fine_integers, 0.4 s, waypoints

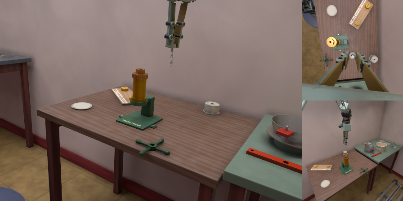R 538 -690 1101, 5 8 -100, 96 -29 3, 27. Camera -471 -1132 1198, 84 44 -31, 48 -87 7
53761,-68981,110054,-24971,-18486,-1367,2664

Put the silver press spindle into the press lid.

45014,-63066,112402,-18735,-24173,-1028,1710
